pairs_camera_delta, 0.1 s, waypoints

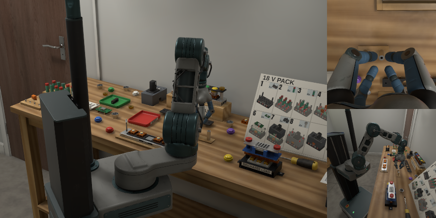R 150 50 1866, 0 92 40, -19 -39 90, 30, tips 0 -25 157, 24 0 157, 0 24 157, -25 0 157. Base. Camera 875, 0 -92 -40

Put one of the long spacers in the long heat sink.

position x=+0 y=+18 z=+8 rotation rx=+0.0 ry=+0.8 rz=+0.3 grip=-7 thumb thumb_x=+0 thumb_y=+4 thumb_z=-1 index index_x=-7 index_y=+0 index_z=-2 middle middle_x=+0 middle_y=-7 middle_z=-2 ring ring_x=+7 ring_y=+0 ring_z=-2 | base forward=+0 left=+0 turn_left=+0.0
